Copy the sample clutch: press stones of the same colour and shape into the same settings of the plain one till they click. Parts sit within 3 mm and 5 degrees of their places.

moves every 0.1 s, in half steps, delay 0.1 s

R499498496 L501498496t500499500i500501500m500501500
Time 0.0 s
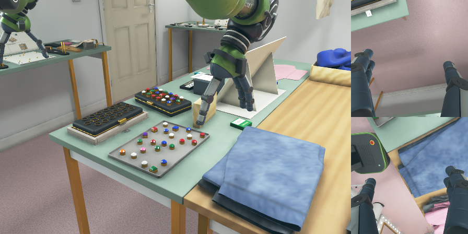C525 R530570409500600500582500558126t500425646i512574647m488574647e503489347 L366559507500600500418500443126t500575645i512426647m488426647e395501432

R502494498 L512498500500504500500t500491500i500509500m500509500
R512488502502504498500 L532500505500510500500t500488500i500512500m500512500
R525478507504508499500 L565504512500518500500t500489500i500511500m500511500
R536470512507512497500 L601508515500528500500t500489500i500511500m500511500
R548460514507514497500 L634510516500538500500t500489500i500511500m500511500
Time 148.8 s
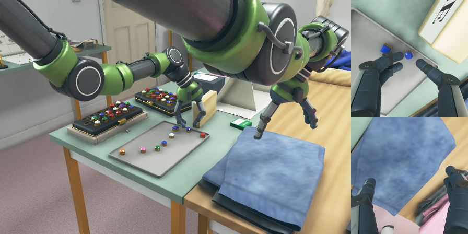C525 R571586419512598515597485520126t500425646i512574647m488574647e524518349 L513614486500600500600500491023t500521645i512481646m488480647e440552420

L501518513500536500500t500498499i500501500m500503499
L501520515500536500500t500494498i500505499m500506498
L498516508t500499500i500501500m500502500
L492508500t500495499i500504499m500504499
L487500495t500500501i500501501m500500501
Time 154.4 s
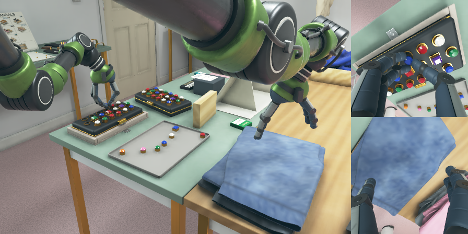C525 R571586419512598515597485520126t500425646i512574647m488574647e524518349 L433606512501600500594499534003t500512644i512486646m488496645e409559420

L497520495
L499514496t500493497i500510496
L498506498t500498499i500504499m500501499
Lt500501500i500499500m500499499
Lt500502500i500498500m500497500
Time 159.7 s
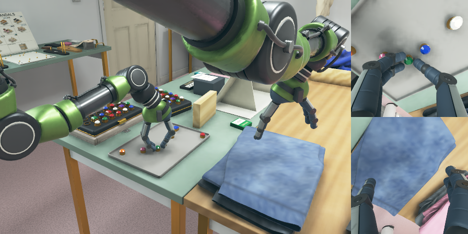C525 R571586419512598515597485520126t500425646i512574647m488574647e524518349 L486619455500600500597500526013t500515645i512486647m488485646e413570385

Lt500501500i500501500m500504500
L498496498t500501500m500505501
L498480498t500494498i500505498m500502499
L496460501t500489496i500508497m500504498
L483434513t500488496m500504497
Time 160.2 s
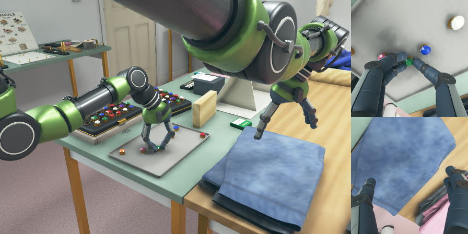C525 R571586419512598515597485521126t500425646i512574647m488574647e524517349 L486619455500600500597500526009t500515646i512487647m488488647e412570385

L463422529i500508497m500507497
L436426554t500492497
L411442573
L396462587
L391476592
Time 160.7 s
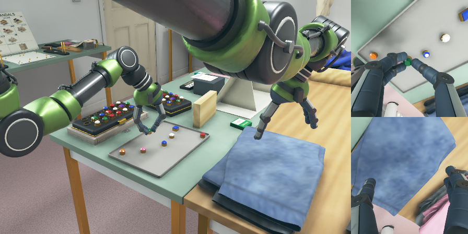C525 R571586419512598515597485520126t500425646i512574647m488574647e524518349 L475605465501600500597499526007t500512645i512488647m488487647e413569389

L389488593
L388494595
L386498595
L386498595
L387498593
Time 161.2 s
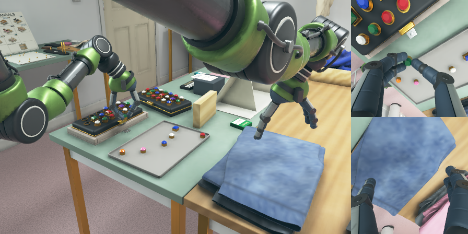C525 R571586419512598515597485520126t500425646i512574647m488574647e524518349 L452603485501600500597499526007t500512645i512488647m488487647e411567400

L391498592
L401500583m500508497
L416502570
L438510550i500509497
L461514531
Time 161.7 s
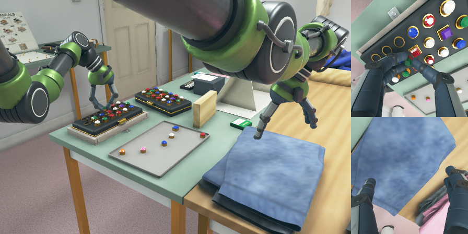C525 R571586419512598515597485520126t500425646i512574647m488574647e524518349 L433604502501600500597499526007t500512645i512488647m488487647e408563412

L481512512
Li500508497
hold
hold
L500508498
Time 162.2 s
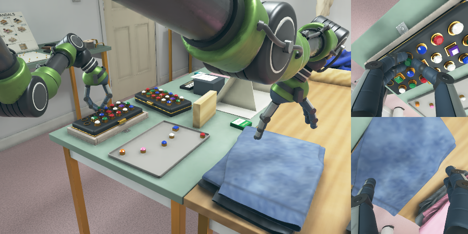C525 R571586419512598515597485520126t500425646i512574647m488574647e524518349 L428606506500600500597500526007t500512645i512488647m488487647e407562415

L498516498
L499520496
L499514496t500494498i500506498m500506498
Lt500498499i500502499m500502499
Lt500501500i500499500m500499500
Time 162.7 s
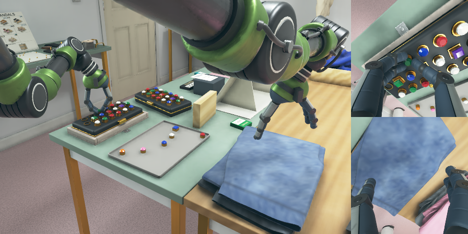C525 R571586419512598515597485521126t500425646i512574647m488574647e524518349 L428609506500600500597500526007t500512645i512488647m488487647e407562415

Lt500502500i500498500m500498500
L500500498t500503500i500496500m500496500
Lt500504499i500495500m500495500
Lt500505500i500493501m500495500
Lm500498500
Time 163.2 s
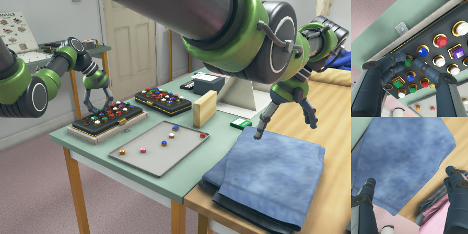C525 R571586419512598515597485521126t500425646i512574647m488574647e524518349 L428609506500600500597500526017t500517645i512483647m488482647e407562415

Li500498500
hold
L498494498
L498472498
L496452497
L479452492498500512500
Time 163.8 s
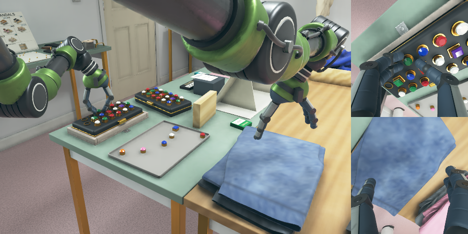C525 R571586419512598515597485520126t500425646i512574647m488574647e524518349 L428606506500600500597500526020t500519645i512481647m488481647e407562415

L464472488495500522500
L468498489494500521500
L481516492
L493530494
L498534491
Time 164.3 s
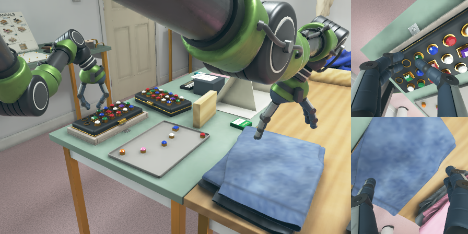C525 R571586419512598515597485520126t500425646i512574647m488574647e524518349 L423605504490599497596510525020t500519645i512481647m488481647e407562416

L498528491
hold
Lt500504502
Lt500505503
Lt500506503
Lt500507504
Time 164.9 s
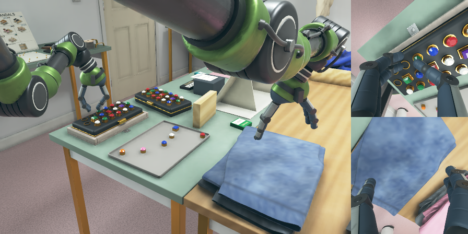C525 R571586418512598515597485520126t500425646i512574647m488574647e525517349 L423606504491600499596509526017t500516643i512481647m488481647e407562415

L495508493t500508504
L496486497t500509504
L514476493t500509504
L549478482500500500500
L586484469t500501500
L616492453503500496500t500496498
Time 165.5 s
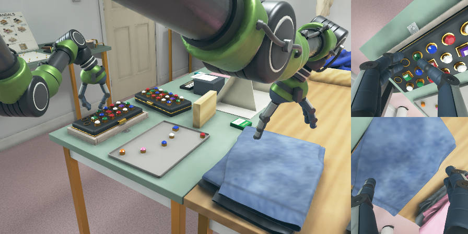C525 R571586419512598515597485521126t500425646i512574647m488574647e524518349 L427604503491600497596510526026t500525648i512481647m488481647e409562414

L631496448501500496500t500495498
L640500446501500494500
L642502446501500494500
L644502446501500494500
L642500446502500492500
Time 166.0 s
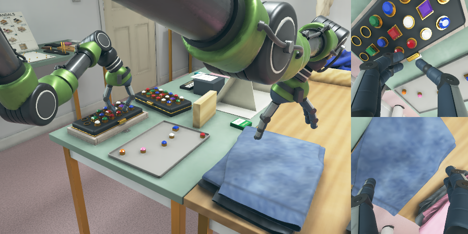C525 R571586419512598515597485520126t500425646i512574647m488574647e524518349 L452603494493600498596507526021t500520646i512481647m488481647e414564409

L644502444502500492500
L642506444502500492500
L642514446501500494500
L629526451501500494500
L609540459501500494500
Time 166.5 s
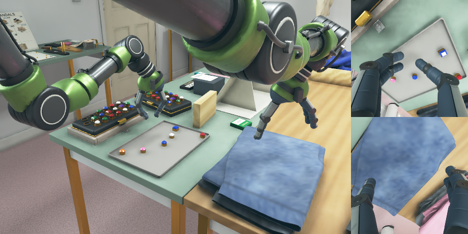C525 R571586419512598515597485520126t500425646i512574647m488574647e524518349 L482605483497600499597503526021t500520646i512481647m488481647e423564406

L578546469501500494500
L545544479501500494500
L520532490
L505518495
hold
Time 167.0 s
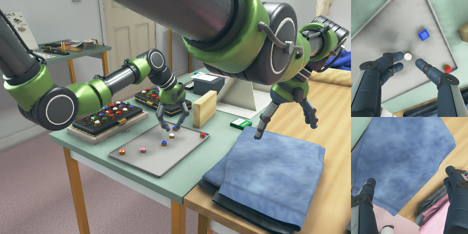C525 R571586419512598515597485521126t500425646i512574647m488574647e524518349 L498613477500600500597500526021t500520646i512481647m488481647e427563405

hold
hold
L499504496
L497510493
L497520493
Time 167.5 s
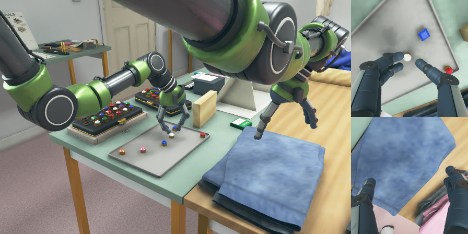C525 R571586419512598515597485520126t500425646i512574647m488574647e524518349 L498615477500600500597500526021t500520646i512481647m488481647e427563404

L497526495t500495500i500504500m500504500
L499526496t500494500i500505500m500505500
L498520498t500494500i500505500m500505500
Lt500494500i500505500m500505500
L498504498t500494500i500505500m500505500
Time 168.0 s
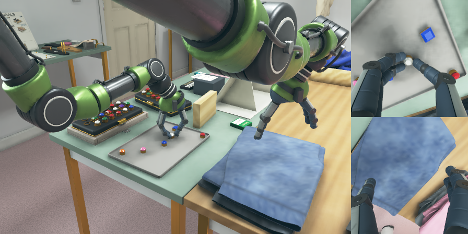C525 R571586419512598515597485520126t500425646i512574647m488574647e524518349 L498620477500600500597500526011t500514646i512486647m488486647e427564404

Lt500499500i500501500m500501500
L498498498t500495497i500504498m500504498
L498482498t500490495i500508497m500507497
L494460499t500486494i500510496m500510496
L476432505i500510496
L453420511i500511496m500510496
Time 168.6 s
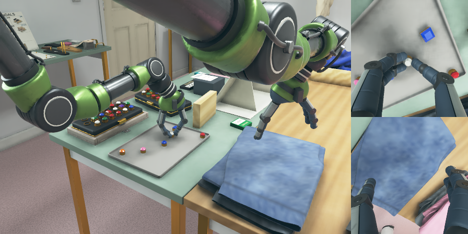C525 R571586419512598515597485521126t500425646i512574647m488574647e524518349 L497618477500600500597500526007t500511645i512487647m488488646e426564404

L418426522t500489495
L390442530
L367462538
L359478540
L356488541
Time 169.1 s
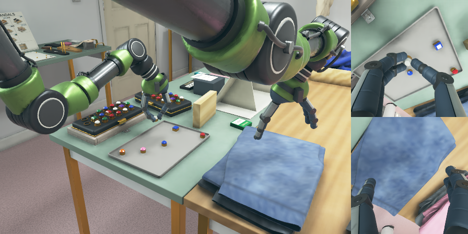C525 R571586419512598515597485521126t500425646i512574647m488574647e524518349 L481605482501600500597499526006t500511645i512487647m488488646e420565403

L357494540
L357496540
L357498540
L357498540
L361500540
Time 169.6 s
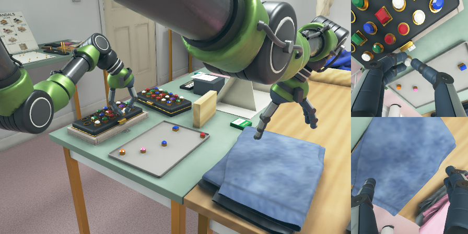C525 R571586419512598515597485520126t500425646i512574647m488574647e524518349 L448603491501600500597499526006t500511645i512487647m488488646e411566405

L372500535
L391504530
L422510520
L450514512
L477514503
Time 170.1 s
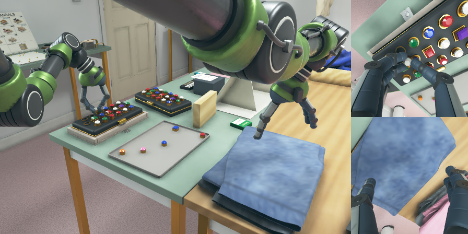C525 R571586419512598515597485521126t500425646i512574647m488574647e524518349 L426604498501600500597499526006t500511645i512487647m488488646e406565408

hold
hold
L498498498502500500500
hold
hold
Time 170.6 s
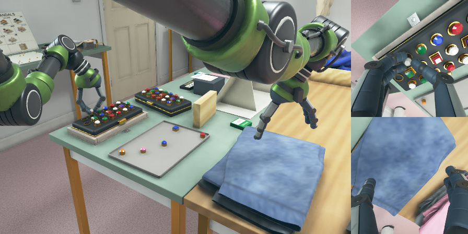C525 R571586419512598515597485520126t500425646i512574647m488574647e524518349 L423606499500600500597499526006t500511645i512487647m488488646e405565409

L499508496
L499516496
L499520496
L498514498t500492497i500509497m500508497
Lt500497499i500503499m500503499
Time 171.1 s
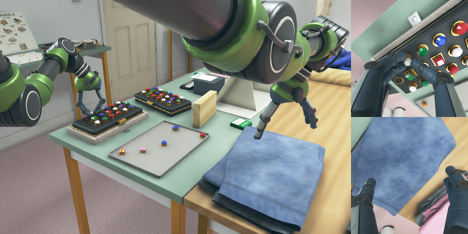C525 R571586419512598515597485521126t500425646i512574647m488574647e524518349 L423609499500600500597499526006t500511645i512487647m488488646e405565408

Lt500501500i500499500m500499500
Lt500502500i500497500m500498500
Lt500502499i500496500m500496500
Lt500503499i500495500m500495500
Lt500506500i500495500m500493501
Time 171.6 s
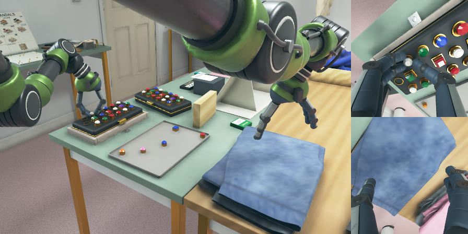C525 R571586419512598515597485520126t500425646i512574647m488574647e524517349 L423609499500600501597499526012t500515645i512484647m488486646e405565408

Li500497500m500493501
Li500499500m500497501
hold
L499492496
L499472496
L497452495500500502500
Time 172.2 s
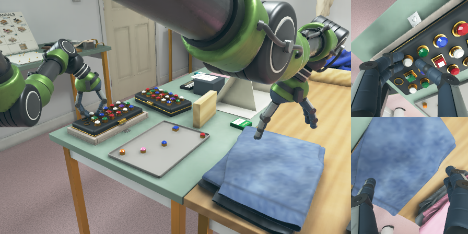C525 R571586419512598515597485520126t500425646i512574647m488574647e524518349 L423609499500600501597499526021t500520645i512481647m488481647e405565408

L479452494498500512500m500501500
L464472488494500521500
L468500489494500519500
L481518492
L493530492499500506500
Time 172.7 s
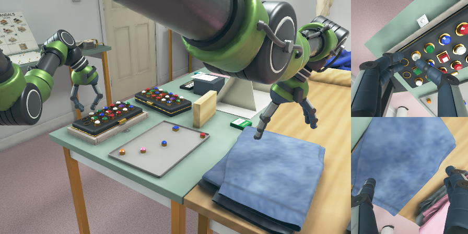C525 R571586419512598515597485521126t500425646i512574647m488574647e524518349 L418603497492600498596508526021t500520645i512481647m488482647e405564409

L498534491
L500528492
hold
Lt500503503
L495522493t500505503
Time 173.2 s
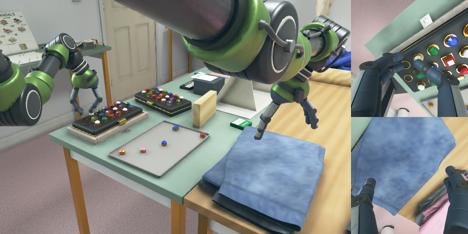C525 R571586418512598515597485520126t500425646i512574647m488574647e525517349 L418606497490600499596509526017t500516643i512481647m488482647e405564408

Lt500506504
Lt500507504
L495510493t500508505
L495488497t500509505
L512478490t500509504
L545480479498500500500
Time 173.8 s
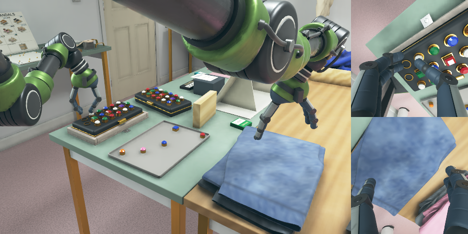C525 R571586419512598515597485521126t500425646i512574647m488574647e524517349 L418605497490599498596510526023t500522647i512481647m488482647e405565409

L584484460t500502500
L614490444501500496500t500497498
L632496436t500495498
L639500433501500494500
L641502433501500494500t500498499
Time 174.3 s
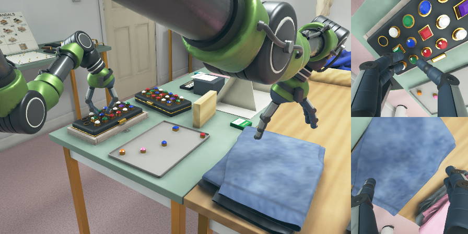C525 R571586419512598515597485520126t500425646i512574647m488574647e524518349 L440603487492600498596509526021t500520646i512481647m488482647e410567401

L641502433502500492500
L639502431502500492500
L639502431502500492500
L639506431502500492500
L639514433
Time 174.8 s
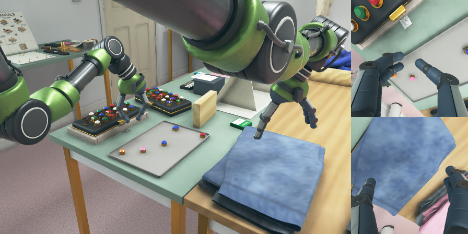C525 R571586419512598515597485520126t500425646i512574647m488574647e524518349 L470604474496600499597504526021t500520646i512481647m488482647e415568395

L628526437501500494500
L609540447501500494500
L578546461502500492500
L546546477
L521534488
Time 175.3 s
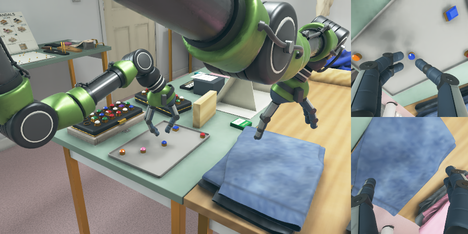C525 R571586419512598515597485521126t500425646i512574647m488574647e524518349 L491612464499600500597501526021t500520646i512481647m488482647e419568393

hold
hold
L498500498
L498500498
hold
hold
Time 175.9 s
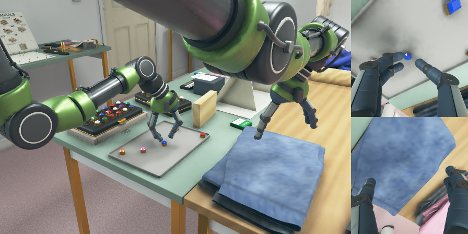C525 R571586419512598515597485520126t500425646i512574647m488574647e524518349 L492615463500600500597500526021t500520646i512481647m488482647e419568393

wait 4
L496516499
L496532499t500496500i500504500m500505500
L495536497t500495500i500505500m500506500
L498524498t500495500i500505500m500506500
L498512498t500495500i500505500m500506500
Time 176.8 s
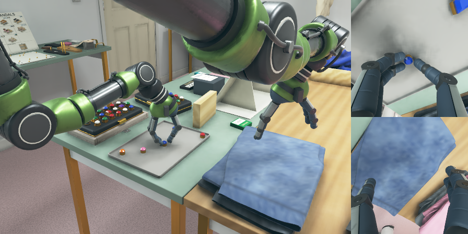C525 R571586419512598515597485520126t500425646i512574647m488574647e524518349 L491620463500600500597500526012t500515646i512485647m488487647e418568392

Lt500495500i500505500m500506500
Lt500499499i500501499m500502499
L498496498t500495497i500504498m500505497
L498480498t500490495i500507497m500508496
L496458499t500487494i500509496m500510495
L478434508t500488495m500509496
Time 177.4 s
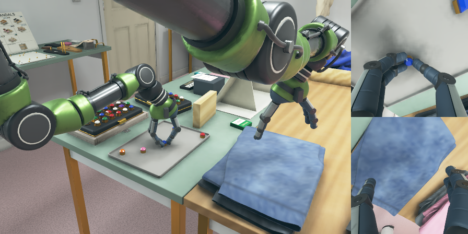C525 R571586419512598515597485520126t500425646i512574647m488574647e524518349 L491620463500600500597500526008t500513645i512487646m488489646e418568392

L452422516m500509496
L416428529i500509497
L389442540
L369462548
L362478553
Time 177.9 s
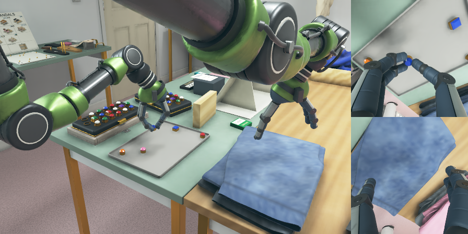C525 R571586419512598515597485521126t500425646i512574647m488574647e524518349 L477605469501600500597499526006t500512644i512487646m488490646e414568392

L360490553
L360494553
L360496553
L360498553
L358500552
